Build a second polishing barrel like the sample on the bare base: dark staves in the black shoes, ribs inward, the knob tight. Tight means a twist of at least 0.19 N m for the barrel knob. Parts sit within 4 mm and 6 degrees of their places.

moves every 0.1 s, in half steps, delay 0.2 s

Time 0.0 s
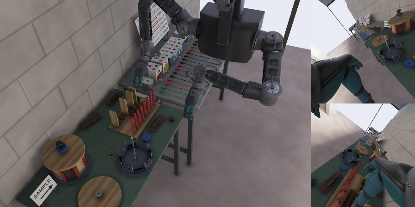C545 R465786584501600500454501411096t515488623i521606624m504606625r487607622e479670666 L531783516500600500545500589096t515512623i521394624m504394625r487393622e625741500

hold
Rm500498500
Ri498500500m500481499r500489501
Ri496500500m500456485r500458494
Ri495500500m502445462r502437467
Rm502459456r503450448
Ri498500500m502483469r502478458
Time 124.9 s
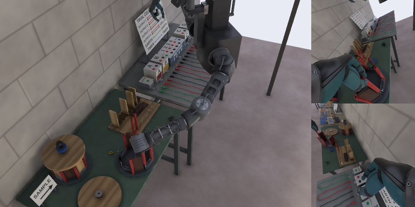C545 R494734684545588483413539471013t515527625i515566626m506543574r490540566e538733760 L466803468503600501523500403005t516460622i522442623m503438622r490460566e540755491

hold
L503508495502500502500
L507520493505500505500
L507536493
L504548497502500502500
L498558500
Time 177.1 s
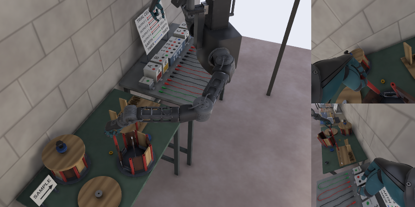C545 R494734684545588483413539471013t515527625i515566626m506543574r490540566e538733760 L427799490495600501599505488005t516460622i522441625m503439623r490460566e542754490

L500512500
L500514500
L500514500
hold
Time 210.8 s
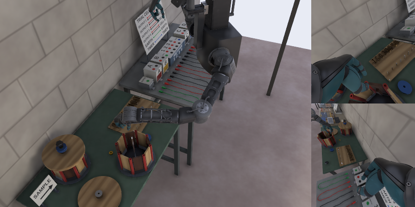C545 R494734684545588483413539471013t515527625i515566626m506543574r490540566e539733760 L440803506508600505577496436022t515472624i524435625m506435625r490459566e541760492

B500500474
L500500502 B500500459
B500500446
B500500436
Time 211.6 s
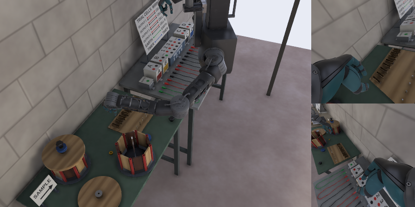C545 R511734701539588473408539492013t515527625i515566626m506543574r490540566e568733765 L417803540509600503560496420022t515472624i524435625m506435625r490459566e515760502

B500500425
B500500431
B500500439
B500500450
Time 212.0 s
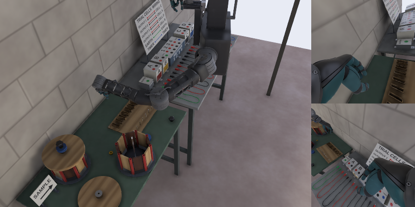C545 R529734713533588465409539512013t515527625i515566626m506543574r490540566e599733763 L403803577510600500541496409022t515472624i524435625m506435625r490459566e490760518

B500500464
B500500478
hold
hold
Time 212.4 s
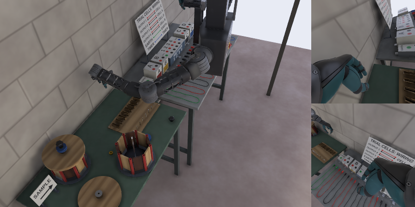C545 R541734718528588462411539523013t515527625i515566626m506543574r490540566e620733758 L398803599510600499530496405022t515472624i524435625m506435625r490459566e475760532

hold
hold
hold
R500502500 L500502500
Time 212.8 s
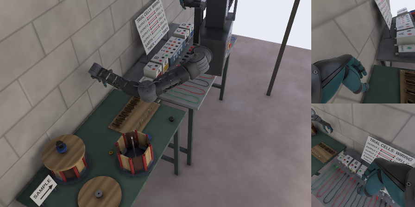C545 R542734719528588461411539524013t515527625i515566626m506543574r490540566e622733758 L398803601510600499528496404022t515472624i524435625m506435625r490459566e474760533

R500508500e500508500 L500508500e500508500
R500520500e500522500 L500520500e500520500
R500534500e498536500 L500534500e500536500
R500546500e500546500 L500546500e500546500
R500556500e508548497 L500554500e500552500
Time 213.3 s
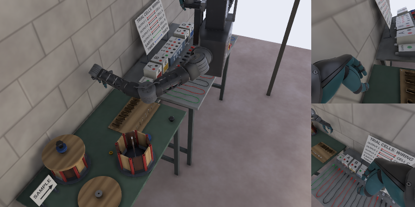C545 R542736719528588461411539524013t515527625i515566626m506543574r490540566e622735757 L398805601509600499528496404022t515472624i524435625m506435625r490459566e474762533

R500560500e513546494 L500560500e502552500
R500554500e509544495 L500554500e500548500
R500546500e502546500 L500548500e500546500
R500542500e498548502 L500542500e500546500
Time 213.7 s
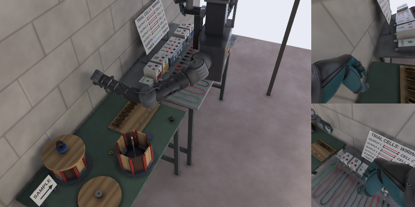C545 R542748719528588461411539525013t515527625i515566626m506543574r490540566e623744757 L398817601510600499528496404022t515472624i524435625m506435625r490459566e474772533

R500542500e500544500 L500544500e500546500
R500546500e502544500 L500546500e500546500
R500546500e500548500 L500546500e500546500
R500546500e498550502 L500544500e500546500
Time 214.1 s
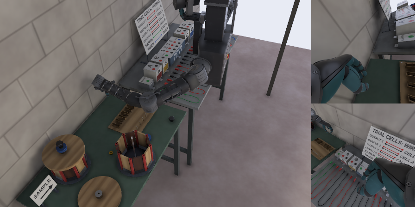C545 R542757719528588461411539525013t515527625i515566626m506543574r490540566e623753756 L398826601510600499528496404022t515472624i524435625m506435625r490459566e474782533

R500544500e498546500 L500544500e500544500
R500546500e502544500 L500546500e500544500
R500544500e500544500 L500544500e500544500
R500538500e492546503 L500538500e500542500
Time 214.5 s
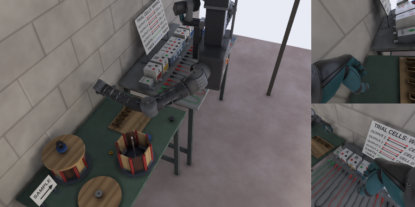C545 R542767719528588461411539525013t515527625i515566626m506543574r490540566e623762757 L398836601510600499528496404022t515472624i524435625m506435625r490459566e474791533

R500526500e485546508 L500526500e500536498
R500514500e489526506 L500514500
Re496510503
R500500500
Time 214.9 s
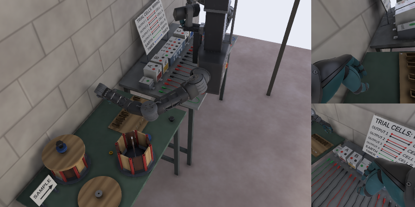C545 R542774719528588461411539525013t515527625i515566626m506543574r490540566e622772757 L398843601509600499528496404022t515472624i524435625m506435625r490459566e474799533

hold
hold
L499484482500496500500t500503500i500497500m500497500
L500470460500492500500t500515500i500485500m500485500
L501468425500484502500t500516500i500484500m500484500
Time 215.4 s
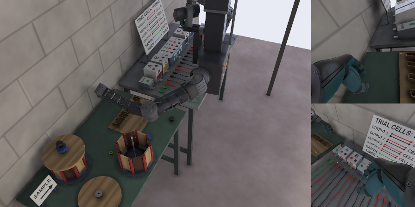C545 R542774719528588461411539525013t515527625i515566626m506543574r490540566e622773758 L398843601510600499528496404022t515472624i524435625m506435625r490459566e474800533

L505478398502478502500
L506488378502470502500
L506494372502464502500
L503498370503460504500
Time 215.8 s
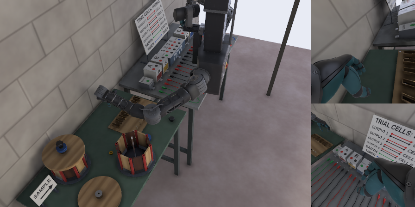C545 R542774719528588461411539525013t515527625i515566626m506543574r490540566e622773758 L398837588508600501538497408052t515486624i524420625m506420625r490459566e479798523

L503498370503458504500
L505498370501456504500
L506498372501452504500
L506498372501450504500
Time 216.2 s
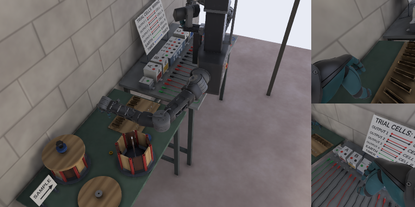C545 R542774719528588461411539525013t515527625i515566626m506543574r490540566e622773757 L399836562505600504562500421054t515488624i524418625m506418625r490459566e492794507

L506498372501448504500
L506498372501448504500
L506498372499446506500
L506498372499446506500
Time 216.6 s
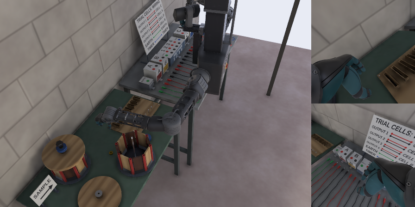C545 R542774719528588461411539525013t515527625i515566626m506543574r490540566e622773757 L400836539501600506582502443054t515488624i524418625m506418625r490459566e506787496

L506498372499446504500
L506498372499446504500
L504498372497446505500e527486490
L506498372497448505500
